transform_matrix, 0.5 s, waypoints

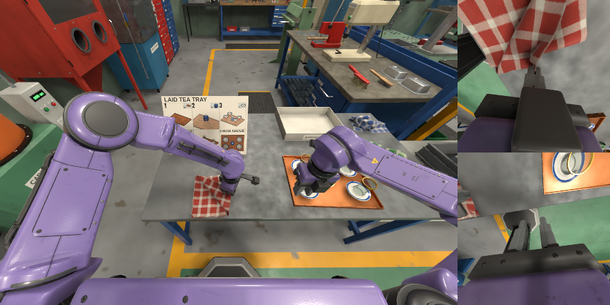R 350 -237 996, 0 0 -100, 2 -100 0, 27. L 420 -12 841, 0 -1 -100, 91 -42 0, 2. Base. Head 0 50. Camera 127 0 1452, 64 0 -77, 0 -100 0
right matrix: 1.000 0.024 -0.003 0.350 0.024 -1.000 0.001 -0.237 -0.003 -0.001 -1.000 0.996; gripper: 0.027
left matrix: 0.416 0.909 -0.002 0.420 0.909 -0.416 -0.013 -0.012 -0.012 0.003 -1.000 0.841; gripper: 0.002
base: 0.000 0.000 0.000
head: 0.002 0.872

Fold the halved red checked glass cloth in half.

right matrix: 1.000 0.024 -0.003 0.350 0.024 -1.000 0.000 -0.237 -0.003 0.000 -1.000 0.996
left matrix: 0.684 0.730 -0.001 0.398 0.726 -0.680 -0.106 0.030 -0.078 0.072 -0.994 0.887; gripper: 0.004
